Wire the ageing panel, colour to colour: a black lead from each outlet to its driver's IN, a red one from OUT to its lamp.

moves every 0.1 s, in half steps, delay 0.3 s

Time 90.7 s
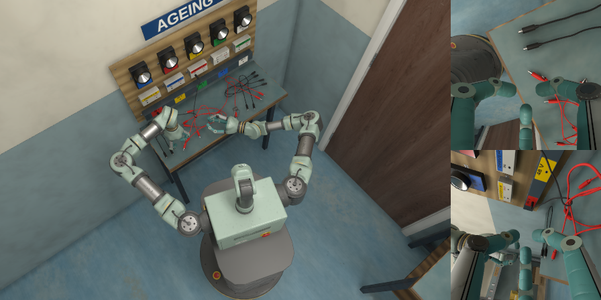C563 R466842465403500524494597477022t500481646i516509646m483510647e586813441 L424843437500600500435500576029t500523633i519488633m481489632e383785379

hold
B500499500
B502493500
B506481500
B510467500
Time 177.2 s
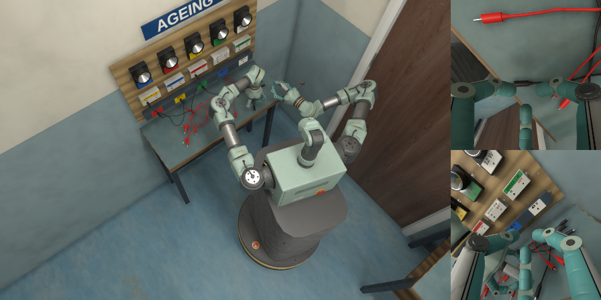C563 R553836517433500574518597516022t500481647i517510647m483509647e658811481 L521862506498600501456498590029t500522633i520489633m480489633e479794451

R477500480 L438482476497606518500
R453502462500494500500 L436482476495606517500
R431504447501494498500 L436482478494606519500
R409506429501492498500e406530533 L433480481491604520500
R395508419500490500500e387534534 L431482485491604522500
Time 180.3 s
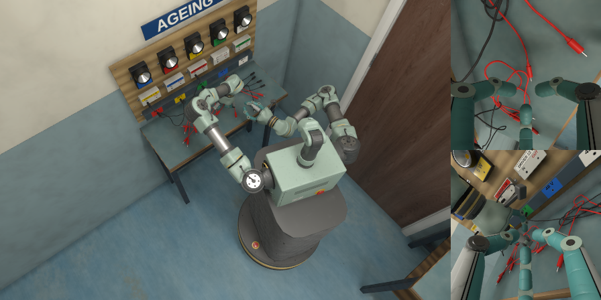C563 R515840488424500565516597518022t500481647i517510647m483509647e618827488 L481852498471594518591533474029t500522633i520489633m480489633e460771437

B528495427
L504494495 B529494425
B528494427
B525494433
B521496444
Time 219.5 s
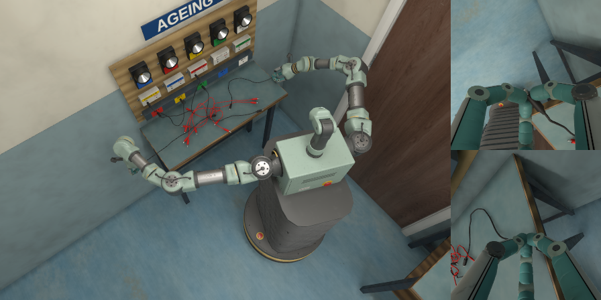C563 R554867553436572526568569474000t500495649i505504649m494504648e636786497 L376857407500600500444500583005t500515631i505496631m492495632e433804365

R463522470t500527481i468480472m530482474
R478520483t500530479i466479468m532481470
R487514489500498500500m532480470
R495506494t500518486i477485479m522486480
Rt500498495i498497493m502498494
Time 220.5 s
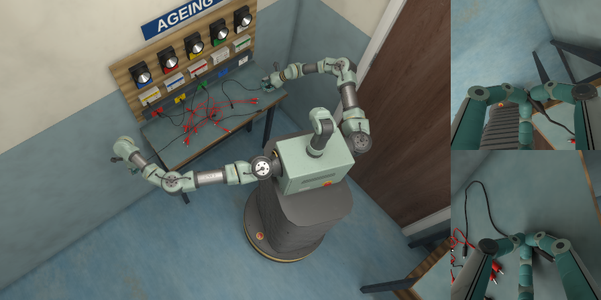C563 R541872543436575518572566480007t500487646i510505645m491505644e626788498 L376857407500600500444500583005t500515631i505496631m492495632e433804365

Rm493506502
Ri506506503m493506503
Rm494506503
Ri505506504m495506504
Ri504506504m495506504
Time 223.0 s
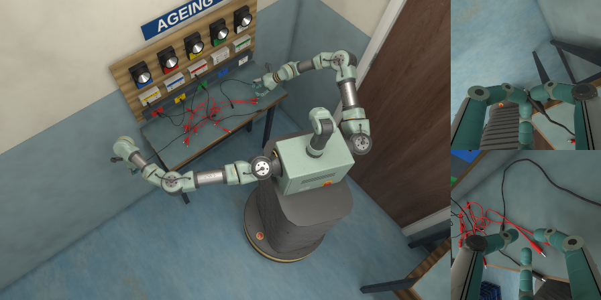C563 R525853519434574511574567488026t500479646i518511647m482511647e614766490 L376857407500600500444500583005t500515631i505496631m492495632e433804365

R425506405500486500500
R444504430
R467500458499494502500
R488500479
hold
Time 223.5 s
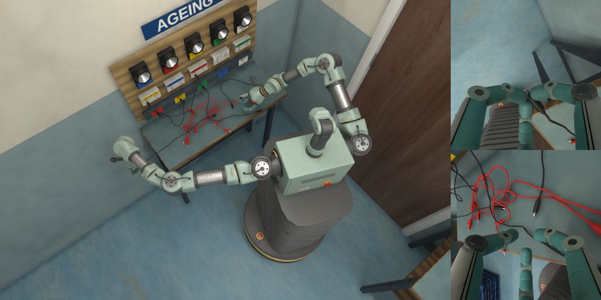C563 R506854496434575503575566497026t500479646i518511647m482511647e596762482 L376857407500600500444500583005t500515631i505496631m492495632e433804365

R503498497
hold
hold
hold
hold
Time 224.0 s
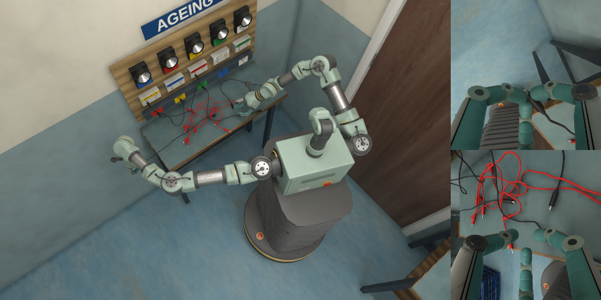C563 R503855492433574502574567498026t500479646i518511647m482511647e594762482 L376857407500600500444500583005t500515631i505496631m492495632e433804365

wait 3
Re491500495
Re489500494
Re487498494
Re488498492
Re486498491
Re486496491
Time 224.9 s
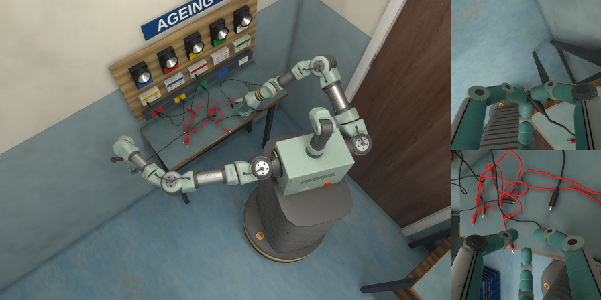C563 R503855492433574502574567498026t500479646i518511647m482511647e594762482 L376857407500600500444500583005t500515631i505496631m492495632e433804365

Re485496489
Re483494488
Re480492485
R503498499e478490483
R503498499500502500500i499499499m502498499e478490485
R496500499497508501500t500501500i499499500m501499500e483500493
R490502499494518505500e498524512
R476508497487536508500e524572545
R468516496482556511500e537622568
R463526497473574512500e532650571
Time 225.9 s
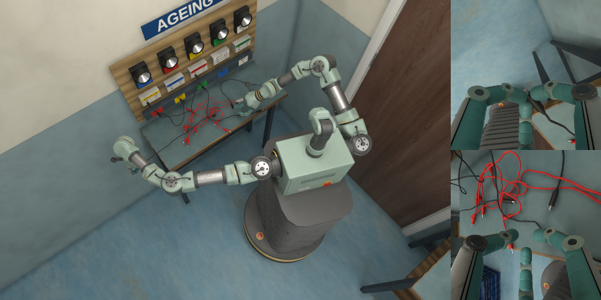C563 R503855492433574502574567497024t500480646i518510647m483510647e593762481 L376857407500600500444500583005t500515631i505496631m492495632e433804365

R466534494467582511500e510656555
R464528495469580513500
R457516497476574516500
R453512496478572516500
R457512497480566517500
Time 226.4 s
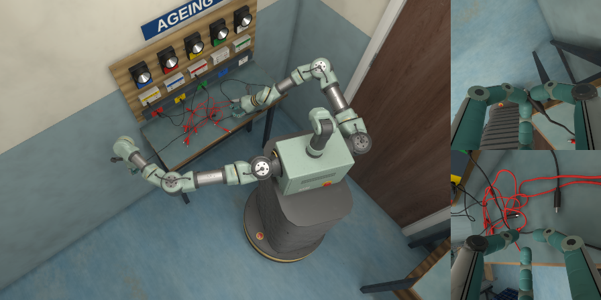C563 R495858492431570520559570459024t500480646i517510647m483510647e597786492 L377857407500600500444500583005t500515631i505496631m492495632e433804365

R467510498483552514500
R479508500488538511500
R490502499
R499500497497510503500
hold
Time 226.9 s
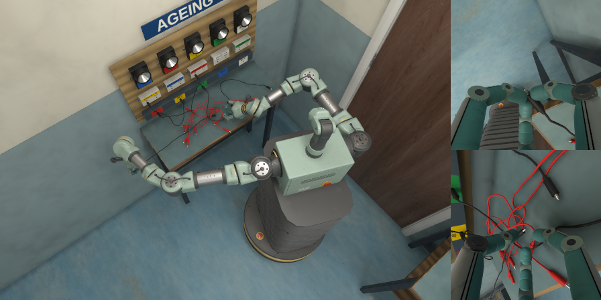C563 R486862492438567540524565428024t500480646i517510647m483510647e585797488 L376858407500600500444500583005t500515631i505496631m492495632e433804365

hold
hold
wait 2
R502496501
hold
hold
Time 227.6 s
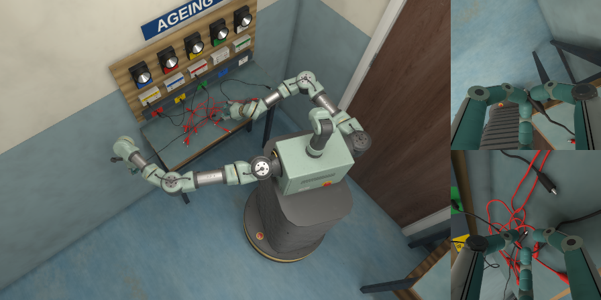C563 R485862492440567543518564425024t500480646i517510647m483510647e584798487 L376857407500600500444500583005t500515631i505496631m492495632e433804365

hold
R497506503
R489514509
R478526516
R471532520
R473532521
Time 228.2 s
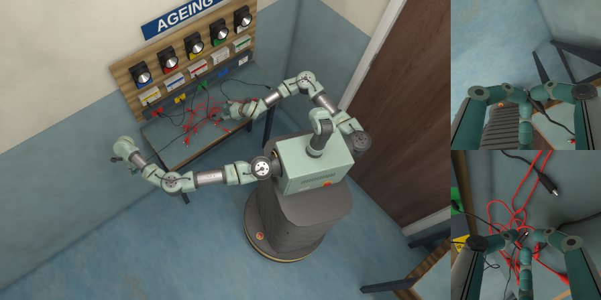C563 R484863493440567543518564425024t500480646i517510647m483510647e583799487 L376857407500600500444500583005t500515631i505496631m492495632e433804365

R479526514
R489514509
hold
hold
Rt500504500i497499500m504497499
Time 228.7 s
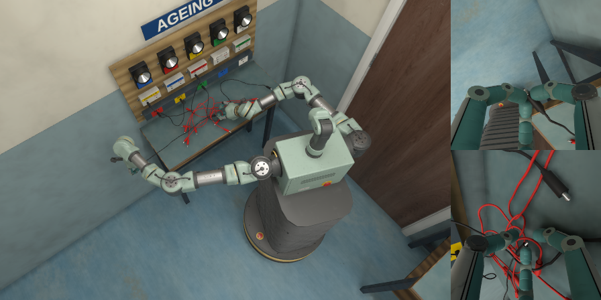C563 R479870497440567543518564425023t500480646i517509647m483510647e579805485 L376857407500600500444500583005t500515631i505496631m492495632e433804365

Rt500505500i496498500m505497499
Rt500505500i496498500m505497500
Rt500505500i496498500m504498500
Rt500505500i495498500m504498500
Rt500505500i495498500m505497500
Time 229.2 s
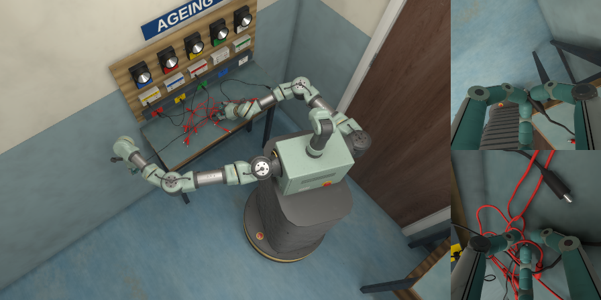C563 R479870497440567543518564425015t500484647i514507647m487508646e579805485 L376857407500600500444500583005t500515631i505496631m492495632e433804365

Rt500505500i495497500
Rt500505500i495497500m505497500
Rt500506500i495497500m505497500
Rt500507499i494497499m506496499
Rt500508499i493496499m507496499
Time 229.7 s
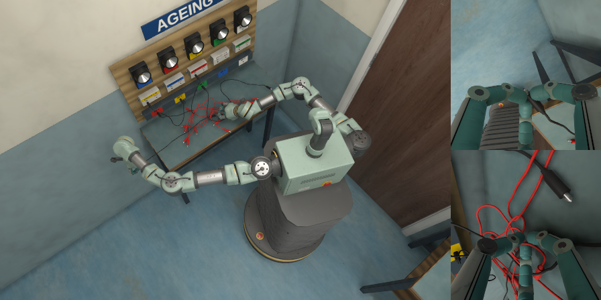C563 R479870497440567543518564425003t500490647i508505647m492505647e579805485 L376857407500600500444500583005t500515631i505496631m492495632e433804365

Rt500507497i494496497m507496496
Rt500514493i486491491m516490490
Rt500520488i478487484m523486483
Rt500522487i476486482m525485481
hold
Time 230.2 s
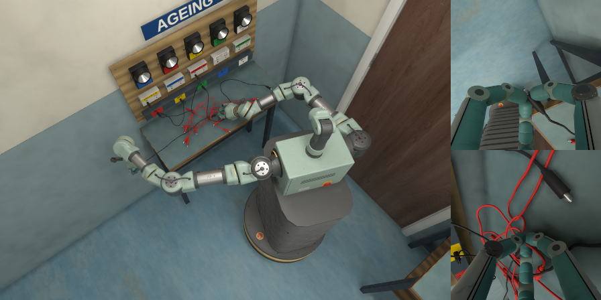C563 R479870497440567543518564425000t500493649i505503648m494504649e579805485 L376857407500600500444500583005t500515631i505496631m492495632e433804365

hold
hold
hold
hold
hold
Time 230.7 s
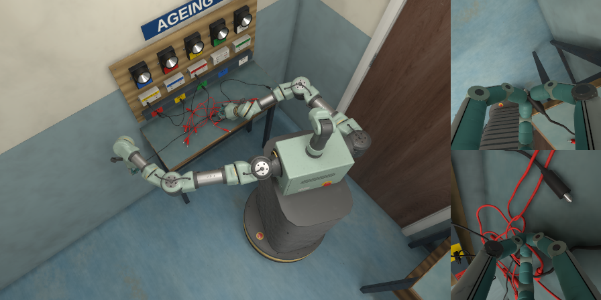C563 R479870497440567543518564425000t500494648i505503648m494504648e579805485 L376857407500600500444500583005t500515631i505496631m492495632e433804365

hold
R508496500 L510494501
R516494503 L520494504
R529490507500498500500 L531492510
R541486511500496500500 L538492512
R550484514 L543490516
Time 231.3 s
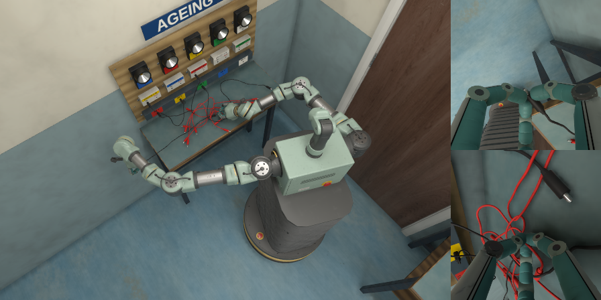C563 R479870498440567543518564425000t500494648i505503648m494504648e580805485 L377857408500600500444500583005t500515631i506496631m492495632e433804364

R554484515500496500500 L543492516
R554488515500496500500 L538492512
R553490517500496500500 L529494509
R553494519500496500500 L520494504
R554496521500496500500
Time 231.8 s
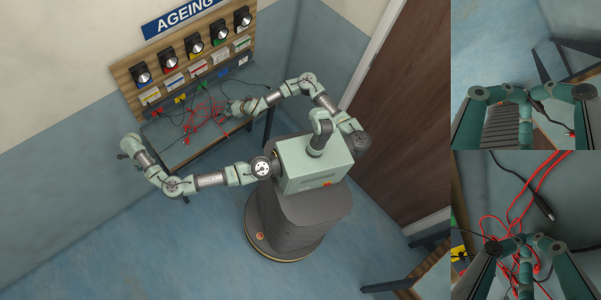C563 R488868500439567542520564426000t500494648i505503648m494504648e587802489 L384856411499600500444500583005t500515631i506496631m492495632e434806361

R554498521500494500500
R554498521500494500500
R554500523
R552500521500496500500
R552500521500494500500
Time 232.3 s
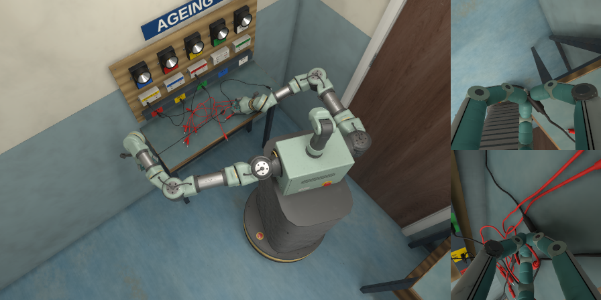C563 R500867505437567539523564427000t500494648i505503648m494504648e601801495 L387856412500600500444500583005t500515631i506496631m492495632e435807359

R548498519
R539498516500496500500
R528498511
R515498505500498500500
R508498500
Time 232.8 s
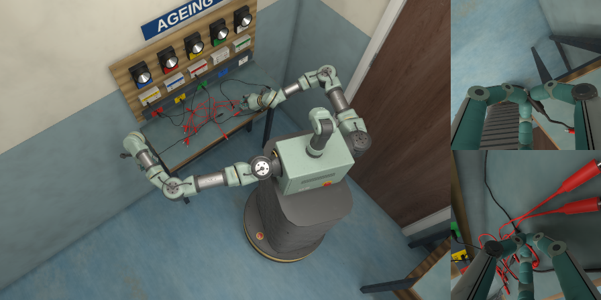C563 R510868510436567537525564428000t500494648i505503648m494504648e612800497 L387856412500600500444500583005t500515631i506496631m492495632e435807360

hold
hold
R506498502 L511496491500496500500
R508496507 L523496480500492500500e508522482
R513494512 L544498459500482500500e514534456
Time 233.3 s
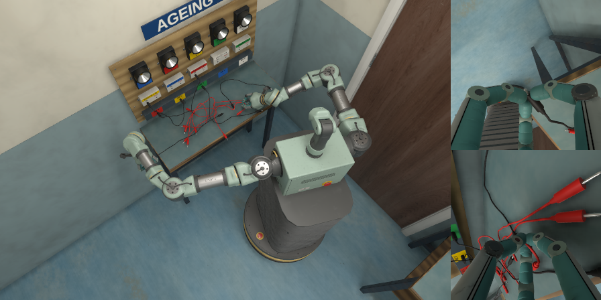C563 R512868510435567536526564428000t500494648i505503648m494504648e614800498 L387856412500600500444500583005t500515631i506496631m492495632e435807360

R517492518 L562500444502474501500e523538434
R521490521500498500500 L575502429500470500500e533526414
R523490526 L578502424500468500500e540512408
R523490526 L578500424500468500500e543504411
R523492526500498500500 L570500425500468500500e542496419
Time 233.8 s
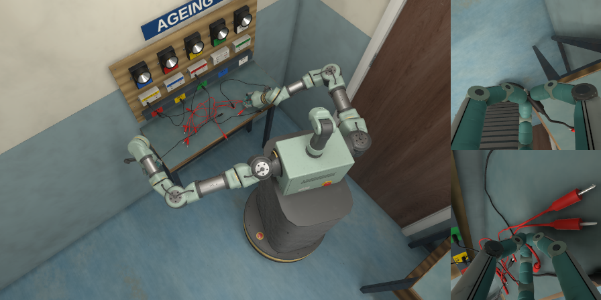C563 R513867513435567536526564428000t500494648i505503648m494504648e615799498 L394857405499600500435499576005t500515631i506496631m492495632e437812353

R523492526 L552500428501474498500e542490427
R523492528 L530500432501482498500e534494446
R523490526 L512500437501488498500
R523490526502498501500 L498500439
R523492526 L492500439498494499500
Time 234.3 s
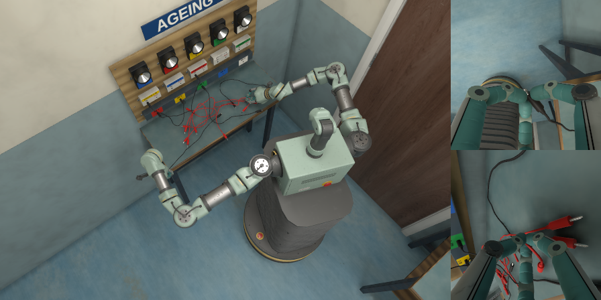C563 R518866519435567535527564428000t500494648i505503648m494504648e620797498 L409858389499600500420499560005t500515631i506496631m492495632e446813333

R523492526 L490498438
R521492526500498500500 L490498438500496500500
R522490524 L490500438500496500500
R517492520 L489500440500496500500e519504479
R513496512 L490500445500496500500
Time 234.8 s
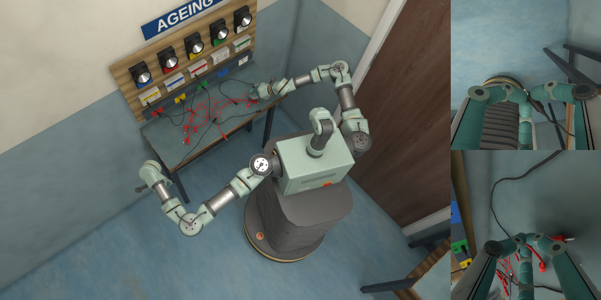C563 R523865525435567535528564429000t500494648i505503648m494504648e624794498 L407858375500600500417500555005t500515631i506496631m492495632e454812323

R506498506 L495500456500496500500
L495498469
R504496499 L499498483
hold
hold
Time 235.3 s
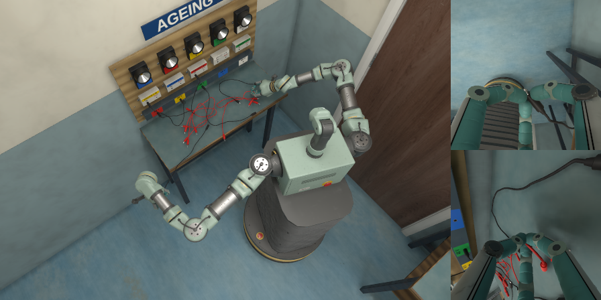C563 R525864528434567535528564429000t500494648i505503648m494504648e626792498 L405859364500600500415500553005t500515631i506496631m492495632e458812319

hold
hold
hold
hold
hold
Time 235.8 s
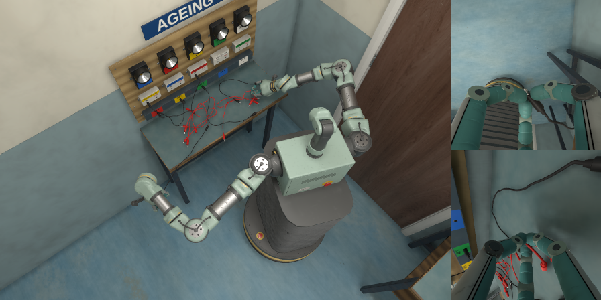C563 R525864528434567535528564429000t500494648i505503648m494504648e626792498 L405859364500600500415500553005t500515631i506496631m492495632e458812318

hold
hold
hold
hold
hold
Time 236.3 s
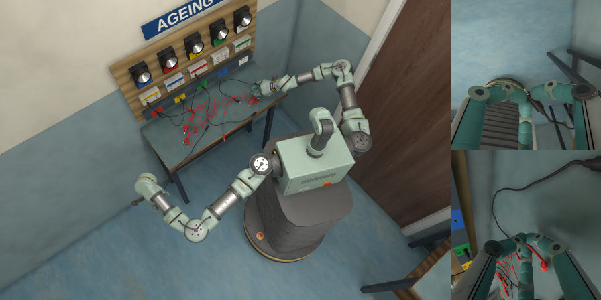C563 R525864528434567535528564429000t500494648i505503648m494504648e626792498 L405859364500600500415500553005t500515631i506496631m492495632e458812318

hold
hold
L503496499
hold
hold
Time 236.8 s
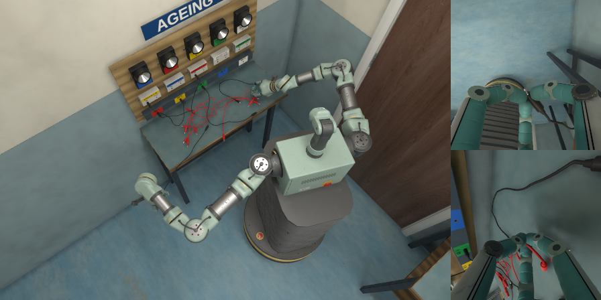C563 R525864528434567535528564429000t500494648i505503648m494504648e626792498 L405859364500600500415500553005t500515631i506496631m492495632e458812318

hold
hold
hold
hold
hold
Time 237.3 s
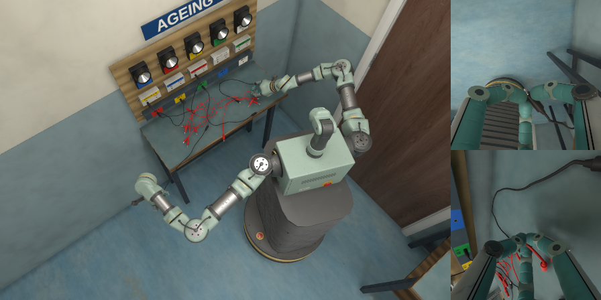C563 R525864528434567535528564429000t500494648i505503648m494504648e626792498 L405859364500600500415500553005t500515631i506496631m492495632e458812318

hold
hold
hold
hold
hold
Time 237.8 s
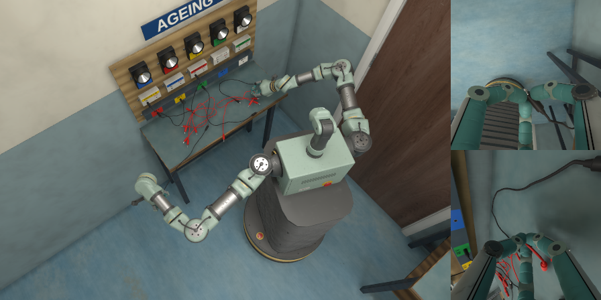C563 R525864528434567535528564429000t500494648i505503648m494504648e626792498 L405859364500600500415500553005t500515631i506496631m492495632e458812318

hold
hold
hold
hold
hold
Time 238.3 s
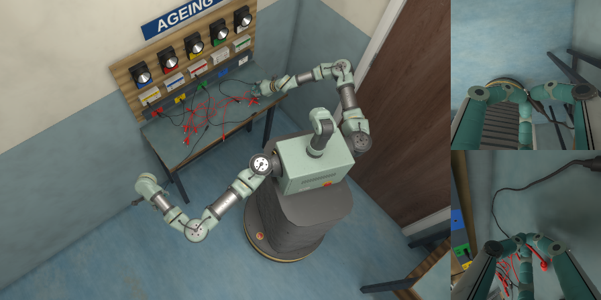C563 R525864528434567535528564429000t500494648i505503648m494504648e626792498 L405859364500600500415500553005t500515631i506496631m492495632e458812318

hold
hold
R496500492 L502492507500504500500
R490502486 L503488518500508500500
R479508474500502500500 L504478539500518500500
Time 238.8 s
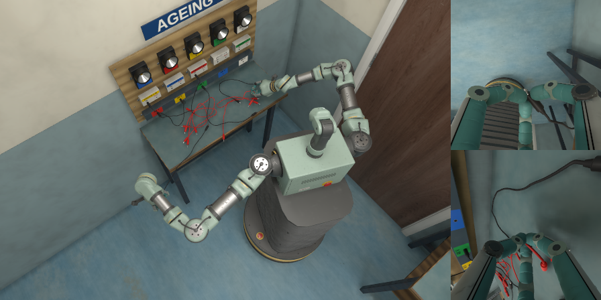C563 R525864528434567535528564429000t500494648i505503648m494504648e626792498 L405859364500600500415500553005t500515631i506496631m492495632e458812318

R470512468500504500500 L505470558499526502500
R464514461 L505460579501536503500
R464514461500504500500 L505454592500542500500e453478556
R470512468 L505452598500546500500e451474562
R479508474t500520488m524485482 L505452598500546500500e449472570
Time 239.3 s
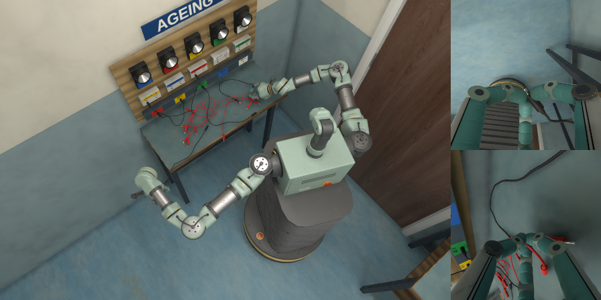C563 R520866523435567535527564428000t500494648i505503648m494504648e622795498 L405855372500600500423500564005t500515631i506496631m492495632e454809322

R488502486499502502500t500512492i484490488m516490488 L507450599500544500500e453472571
Rt500498496i500499495m501499495 L509452597500544500500
Rt500487498i511506498m490505498 L515456599500546500500
Rt500486499i513507499m488507499 L522464597502548501500
Rt500487500m488507500 L535476595502550501500
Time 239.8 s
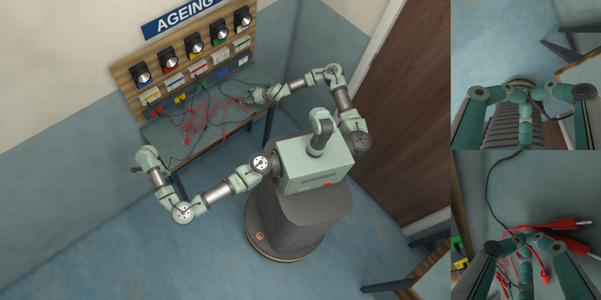C563 R515868519435567536526564428000t500493647i505503647m494503647e618799498 L406845394500600500448500586005t500515631i506496631m492495632e444803337

R505496497t500495501i505503501m494504501 L547484592502552501500
R510490495t500500501m498501501 L555492591500552500500
R518482489i502503501 L560496590500552500500
R529466480504500501500i502503501m501499500 L564498589500552500500
R539454470510498501500t500502499i500501500 L564500589500554500500
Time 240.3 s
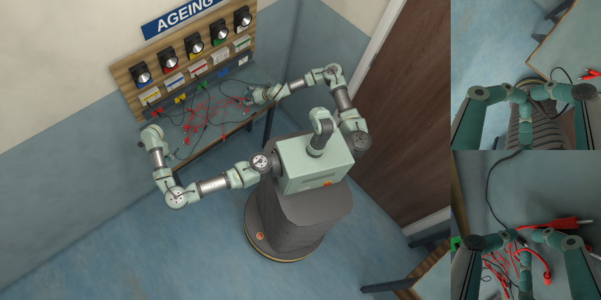C563 R516868519435567536526564428025t500479647i517509646m482511647e618799498 L413840415500600500483500599005t500515631i506496631m492495632e437800351

R539444456526494504500t500501500i499499500m501499500 L564498589500554500500
R532438445541490509500t500501500 L564498589500554500500
R521438433559486512500m501500500 L564498589500552500500
R514436429572482516500 L565500587502552501500
R510436428580482519500 L558500581502548501500
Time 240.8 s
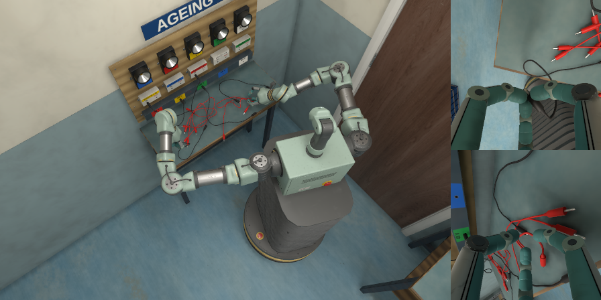C563 R522859512433561542527573437023t500481647i517510646m483510647e626796499 L426841434500600500523500597005t500515631i506496631m492495632e433801367

R508434427581480521500 L551498572502542501500
R508436427579482521500 L538496554500532500500
R507442431574482517500 L527496536500522500500
R505454443560486515500 L515498517
R504466459545490510500
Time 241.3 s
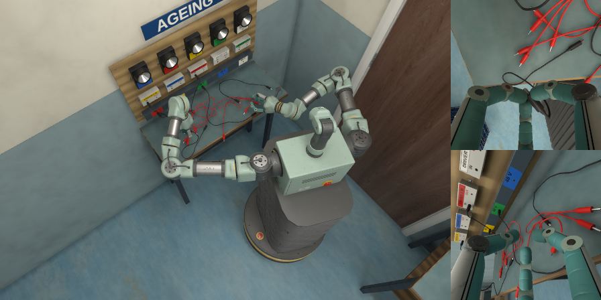C563 R524846499422528556522596483022t500481647i517510646m483510647e628806499 L437841450499600500552500585005t500515631i506496631m492495632e432802381

R503480478
R503490490
hold
hold
hold
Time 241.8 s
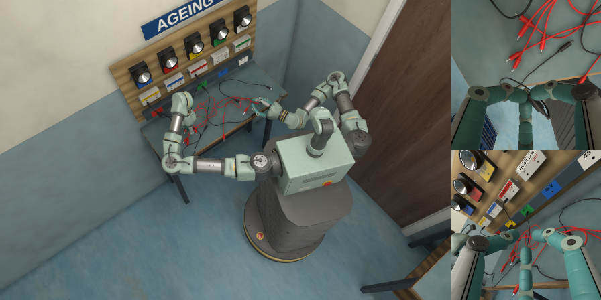C563 R525837490416501555514597520022t500481647i517510646m483510647e626814498 L439841454499600500558500581005t500515631i506496631m492495632e432802387

L504496499
L506496502 B499502500
L509496505500502500500 B499503501
R501498498502500501500 L511496506 B498504501
L511498506 B498505501
L516496509 B497506501
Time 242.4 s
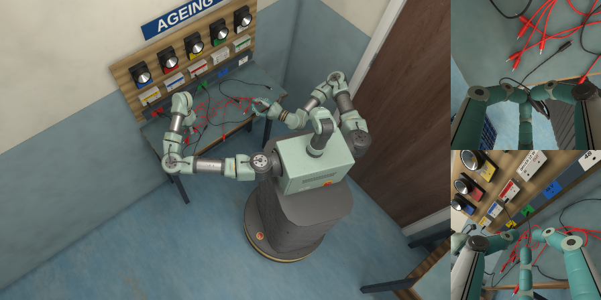C563 R524837490416501554514597520022t500481647i517510646m483510647e625814498 L439841454499600500558500581005t500515631i506496631m492495632e431802387

L517496512 B497507502
L520496515 B496508502
L524496518 B496509502
L525498520500502500500 B495510502
L527498521 B495511503
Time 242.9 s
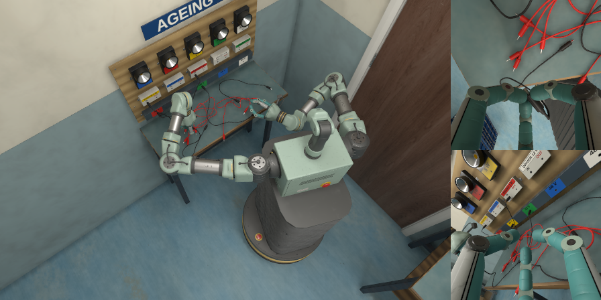C563 R521837487416500554513597521022t500481647i517510646m483510647e622814496 L439841453500600500558500581005t500515631i506496631m492495632e429802387

L529496522 B495512503
L531496522 B495512503
L531496527 B494513503
L533496527500502500500 B493514503
L535496528 B493515504
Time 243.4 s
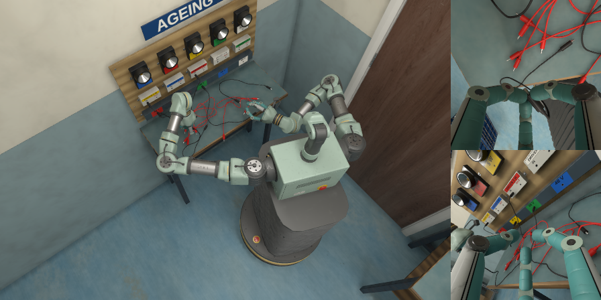C563 R516837483415500553513597521022t500481647i517510646m483510647e616814493 L439841453500600500558500581005t500515631i506496631m492495632e425803388

L535498528 B493515504
L537498530502502501500 B493515504
L538498533 B492516504
L540496533 B492516504
L540496533500502500500 B492517504
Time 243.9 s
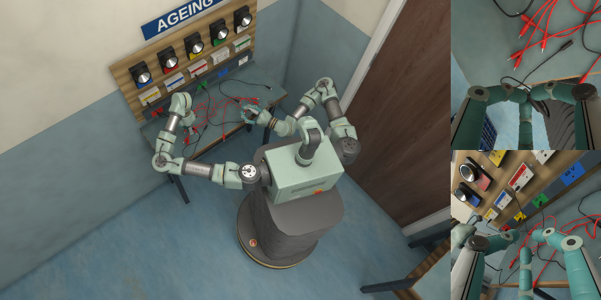C563 R508837477415500552513597521022t500481647i517510646m483510647e608814488 L439841453500600500558500581005t500515631i506496631m492495632e420803389

L540496532 B493517504
L540496533 B493517504
L540498533500502500500 B492516504
L542498534 B492517504
L542496532 B492517504
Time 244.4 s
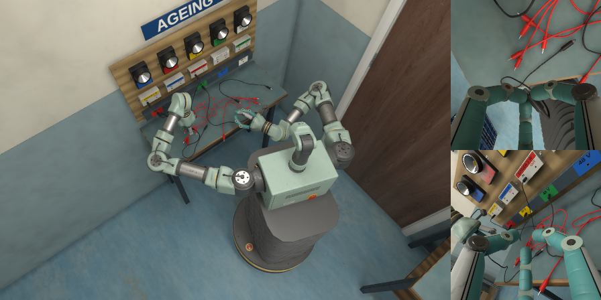C563 R500837471414500551513597521022t500481647i517510646m483510647e600814483 L438841453499600500558500582005t500515631i506496631m492495632e415803390

L538496531500502500500 B493517504
L538498533 B492516504
L540496533 B493516504
L538496531502502501500 B493515503
L537496528 B493515503
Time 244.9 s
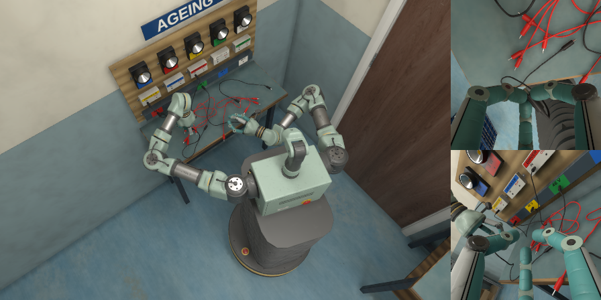C563 R491837464413500550512597521022t500481647i517510646m483510647e591814477 L438841452500600500558500582005t500515631i506496631m492495632e411803391

L535498528 B493514503
L533496527500502500500 B494514504
L531496527 B494513503
L530496526 B494512503
L529498522 B495511502
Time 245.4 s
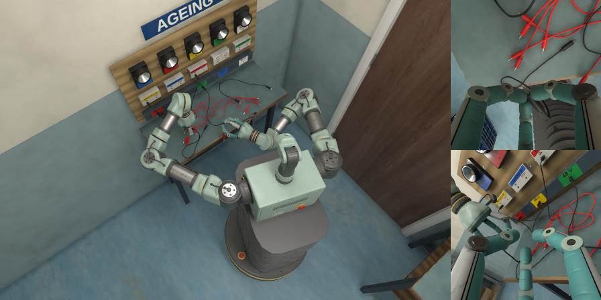C563 R484837458413500549512597521022t500481647i517510646m483510647e584814472 L438841453499600500558500582005t500515631i506496631m492495632e409803392

L528496519 B495510503
L526498519500502500500 B495510502
L522496517 B496509502
L520496515t499482485m510515486 B497508502
L517496514 B497506502
